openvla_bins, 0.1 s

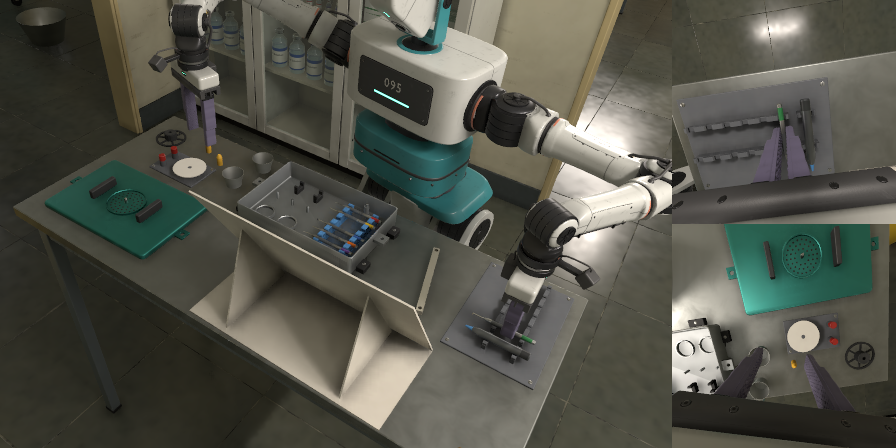R -307 -210 1319, -5 75 66, -63 -54 56, 70. L 322 192 1072, -5 75 66, -55 53 -65, 9. Base. Camera 1714, 5 -75 -66

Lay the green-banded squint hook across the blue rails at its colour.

128 128 128 128 128 128 139 128 128 128 128 128 128 1 128 128 128
